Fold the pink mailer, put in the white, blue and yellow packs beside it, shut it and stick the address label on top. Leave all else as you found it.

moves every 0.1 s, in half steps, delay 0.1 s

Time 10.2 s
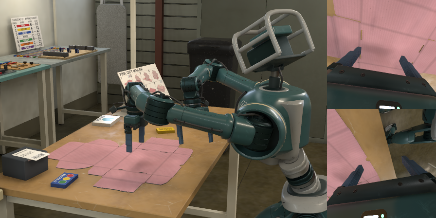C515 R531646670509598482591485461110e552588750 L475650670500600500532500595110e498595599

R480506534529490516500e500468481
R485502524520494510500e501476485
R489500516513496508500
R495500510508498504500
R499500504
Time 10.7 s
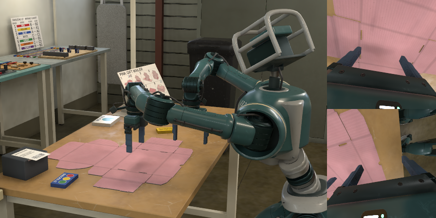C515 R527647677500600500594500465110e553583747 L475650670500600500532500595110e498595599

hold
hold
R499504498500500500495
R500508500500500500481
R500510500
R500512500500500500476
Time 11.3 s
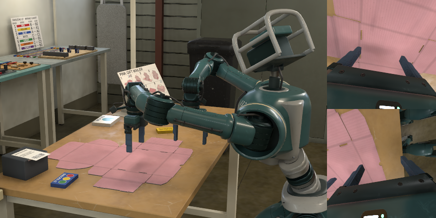C515 R527648677500600500594500465095e552583747 L475650670500600500532500595110e498595599

R500512500
R500510500500500500478
R500510500
R502510499500500500479
R500510500
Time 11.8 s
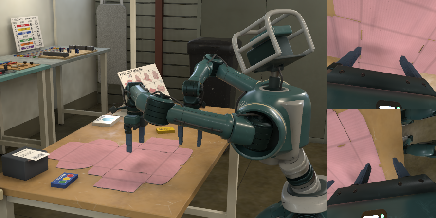C515 R527651677500600500594500465056e552585747 L475650670500600500532500595110e498595599

R500510500500500500479
R500510500
R500510500500500500479
R500510500
R500510500500500500478
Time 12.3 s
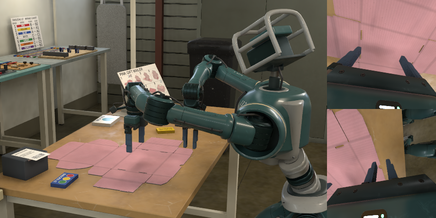C515 R527654677500600500594500465017e551586747 L475650670500600500532500595110e498595599

R500508500
R500506500
hold
hold
hold
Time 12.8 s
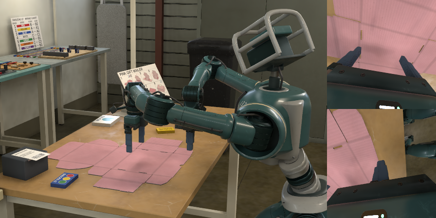C515 R527655677500600500594500465000e551586747 L475650670500600500532500595110e498595599

L499538498
R500506500 L501576496
R499538503 L501586496
R501568504 L500570500
R503560503 L501550502e497516505
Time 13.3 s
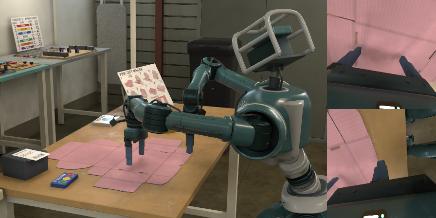C515 R527663677500600500593500464000e549590747 L475666670500600500532500595110e496603598

R503532501 L500530500e499508503
R498518501 L500528500
R494514502
R485508505
R477502508
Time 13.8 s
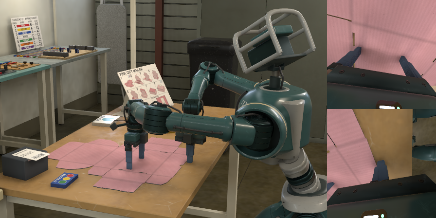C515 R527668677500600500594500465000e548593747 L475667670499600500532500595110e496603599

R481494506
R487488504497500503500
R487482504489500512500
R486480503480500522500 L502528499499500498500
R486482503476498529500
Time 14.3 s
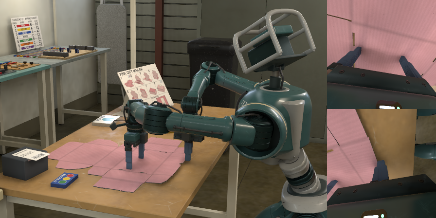C515 R525666678494600493594503465000e552593752 L474667670499600500532500595110e496603599

R486484503480498534500
R484482503487498538500
R482482504494496540500
R482480504499496540500e516486511
R479478505505496539500e509482503
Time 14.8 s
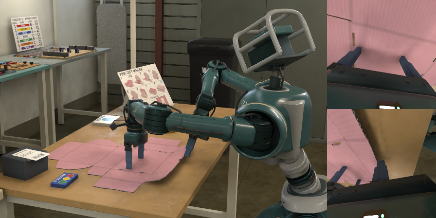C515 R524662679463591482590530467000e559593760 L474667670499600500531500595110e496603599

R465466510508494535500e509482501
R449456517508494531500e515480508
R431456532500494525500e534488525
R422470545494494519500
R426488556495496523500
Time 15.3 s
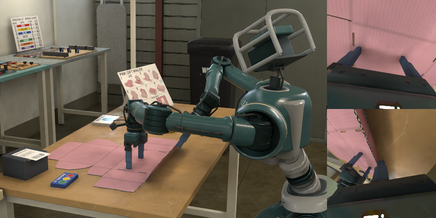C515 R512652684443580480581552474000e565590764 L474667670499600500531500595110e496603599

R436510562501498529500
R444530559506500525500
R452536546506500519500
R470526529
R486514515
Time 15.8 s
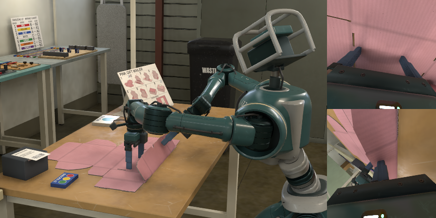C515 R500657695429568480571567477000e570600771 L474667670499600500531500595109e496603599

hold
R497502505504500499500
R513498506515484495500e511466501
R527494506526466489510
R534492506531456485506
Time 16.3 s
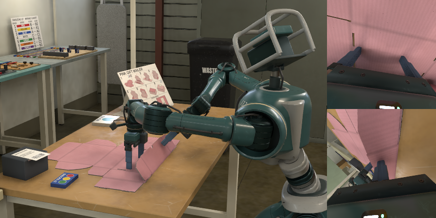C515 R502657696435572478575566493000e572594771 L474667670499600500531500595109e496603599

R534490508533454485508
R534490508533456485500
R534490508533456485500
R534494508533454485500
R534496508533454487504
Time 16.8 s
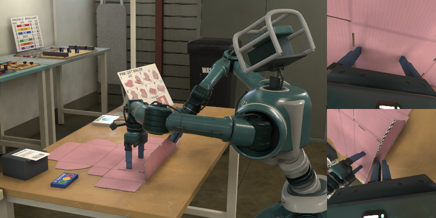C515 R513654697456587479576549543006e576581768 L474667670499600500531500595109e496603599

R537500509535454486500
R537504511535456484500
R538508513532456483500e492478484
R537512511533454485504
R538514513533454485500
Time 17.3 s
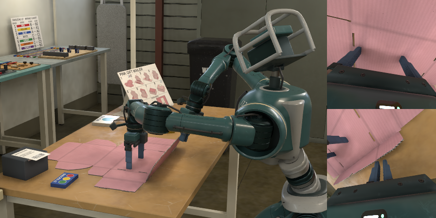C515 R523655700475597493553520582014e574576764 L474667670499600500531500595109e496603599

R535514511531456485500
R524510509521470489500
R513506506515482493500
hold
R500502500502498499503
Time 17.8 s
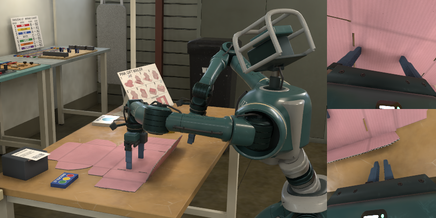C515 R529657702484599505532500595014e571574760 L474667670499600500531500595109e496603599

R498502501
hold
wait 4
R496502501
hold
R496502501
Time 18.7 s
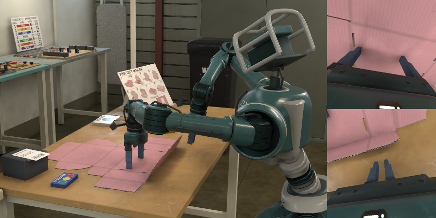C515 R529657702484599505532500595017e571574760 L474667670499600500531500595109e496603599

hold
hold
R479512530499496498500
R458516558500494500500e520522529
R446502565501496502500e520516523
R434478550502498506500e513504513
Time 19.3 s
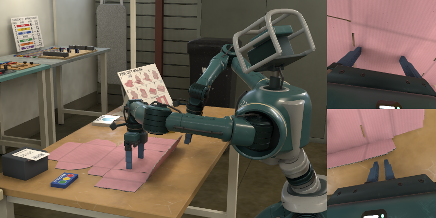C515 R524659710484599505529500596017e574577765 L474667670499600500531500595109e496603599

R425468527497498511500e501502502
R419468504492496520500
R423472471482494523500
R431478445476492523500
R452490432472492518500
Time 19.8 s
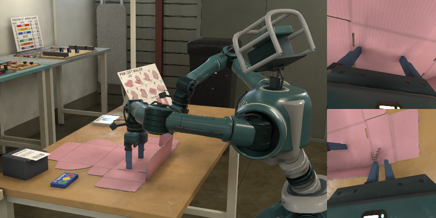C515 R505651711470595495525513596016e572580765 L474667670499600500531500595109e496603599

R473500431472492511500
R490504444479492507500e489512499
R500506462487494504500
R502506480492498503500
hold
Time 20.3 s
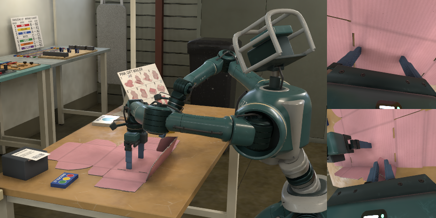C515 R500651697463590476517532593016e569583764 L474667670499600500531500595109e496603599

hold
R496496501
R482468502501500497500
R465442508504500494500
R453460530508500487500
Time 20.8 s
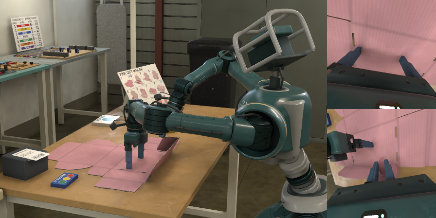C515 R498646697464590476517532593017e568581763 L474667670499600500531500595109e496603599

R450498559513502481500
R446524579514502478500
R443534589514502478500e466520480
R443538593514502478500
R443536593514500480500
